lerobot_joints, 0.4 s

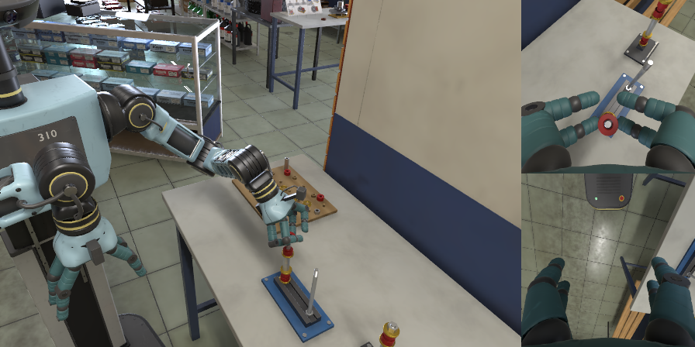R joints 100 19 -83 99 101 -98 -9, 412 -8 292, 0 0 -100, 0 100 0, 112, tips 19 -66 131, 19 66 131, -19 66 131, -19 -66 131. L joints 0 42 9 125 25 -89 125, 492 411 182, 58 25 -78, 39 -92 -1, 18, tips 19 17 109, 19 -17 109, -19 -18 109, -19 18 109. Torso joints 787. Base. Camera 883 -94 802, -60 57 -57, 67 74 3
{"right_j1.pos": 99.6, "right_j2.pos": 19.5, "right_j3.pos": -83.1, "right_j4.pos": 98.9, "right_j5.pos": 100.6, "right_j6.pos": -98.5, "right_j7.pos": -9.2, "right_grip.pos": 100, "right_thumb_x.pos": 18.6, "right_thumb_y.pos": -65.8, "right_thumb_z.pos": 131.2, "right_index_x.pos": 18.6, "right_index_y.pos": 65.7, "right_index_z.pos": 131.2, "right_middle_x.pos": -18.6, "right_middle_y.pos": 65.7, "right_middle_z.pos": 131.2, "right_ring_x.pos": -18.6, "right_ring_y.pos": -65.7, "right_ring_z.pos": 131.2, "left_j1.pos": -0.2, "left_j2.pos": 42.1, "left_j3.pos": 9.3, "left_j4.pos": 124.6, "left_j5.pos": 25.2, "left_j6.pos": -89.4, "left_j7.pos": 124.8, "left_grip.pos": 16, "left_thumb_x.pos": 18.6, "left_thumb_y.pos": 17.1, "left_thumb_z.pos": 108.9, "left_index_x.pos": 18.6, "left_index_y.pos": -17.1, "left_index_z.pos": 108.7, "left_middle_x.pos": -18.6, "left_middle_y.pos": -17.5, "left_middle_z.pos": 109.3, "left_ring_x.pos": -18.6, "left_ring_y.pos": 17.7, "left_ring_z.pos": 109.5, "t1.pos": 787.5, "forward.pos": 0.0, "left.pos": 0.0, "turn_left.pos": 0.0}

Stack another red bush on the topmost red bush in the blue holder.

{"right_j1.pos": 99.6, "right_j2.pos": 19.5, "right_j3.pos": -83.1, "right_j4.pos": 98.9, "right_j5.pos": 100.6, "right_j6.pos": -98.5, "right_j7.pos": -9.2, "right_grip.pos": 100, "right_thumb_x.pos": 18.6, "right_thumb_y.pos": -65.8, "right_thumb_z.pos": 131.2, "right_index_x.pos": 18.6, "right_index_y.pos": 65.7, "right_index_z.pos": 131.2, "right_middle_x.pos": -18.6, "right_middle_y.pos": 65.7, "right_middle_z.pos": 131.2, "right_ring_x.pos": -18.6, "right_ring_y.pos": -65.7, "right_ring_z.pos": 131.2, "left_j1.pos": -2.6, "left_j2.pos": 40.7, "left_j3.pos": 8.6, "left_j4.pos": 123.3, "left_j5.pos": 23.0, "left_j6.pos": -85.8, "left_j7.pos": 124.7, "left_grip.pos": 26, "left_thumb_x.pos": 18.6, "left_thumb_y.pos": 23.6, "left_thumb_z.pos": 109.4, "left_index_x.pos": 18.6, "left_index_y.pos": -23.6, "left_index_z.pos": 109.2, "left_middle_x.pos": -18.6, "left_middle_y.pos": -17.0, "left_middle_z.pos": 105.8, "left_ring_x.pos": -18.6, "left_ring_y.pos": 16.7, "left_ring_z.pos": 105.9, "t1.pos": 787.5, "forward.pos": 0.0, "left.pos": 0.1, "turn_left.pos": 0.0}
